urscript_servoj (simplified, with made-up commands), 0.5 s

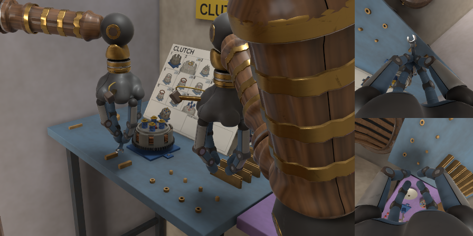R joints 26 20 -77 112 21 -115 69, 459 50 933, 0 -1 -100, 98 -18 0, 29, tips 0 -25 179, 25 0 179, 0 24 178, -25 0 179. L joints 94 63 -125 129 47 -84 46, 392 355 913, 0 0 -100, -100 0 0, 1, tips 0 9 181, 11 -2 181, 0 -12 180, -12 1 181. Torso joints 516. Base. Camera -71 -396 1307, 62 70 -36, 75 -66 1
right: servoj([0.4607, 0.3495, -1.3392, 1.9555, 0.3733, -2.0137, 1.2071])
right: rq_move(217)
right: set_thumb([0.000, -0.025, 0.179])
right: set_index([0.025, 0.000, 0.179])
right: set_middle([0.000, 0.024, 0.178])
right: set_ring([-0.025, 0.000, 0.179])
left: servoj([1.6391, 1.0923, -2.1796, 2.2582, 0.8236, -1.4711, 0.8110])
left: rq_move(254)
left: set_thumb([0.000, 0.009, 0.181])
left: set_index([0.011, -0.002, 0.181])
left: set_middle([0.000, -0.012, 0.180])
left: set_ring([-0.012, 0.001, 0.181])
set_torso([0.516])
set_base([0.000, 0.000, 0.0000])

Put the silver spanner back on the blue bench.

right: servoj([0.4617, 0.3489, -1.3404, 1.9542, 0.3721, -2.0122, 1.2063])
right: set_thumb([0.000, -0.024, 0.178])
right: set_index([0.024, 0.000, 0.179])
right: set_ring([-0.024, 0.000, 0.179])
left: servoj([1.6841, 1.0815, -2.2286, 2.1727, 0.7934, -1.3906, 1.4087])
left: rq_move(255)
left: set_thumb([0.000, -0.007, 0.171])
left: set_index([-0.010, 0.000, 0.167])
left: set_middle([0.000, 0.010, 0.167])
left: set_ring([0.009, 0.000, 0.167])
set_base([0.000, 0.000, 0.0004])
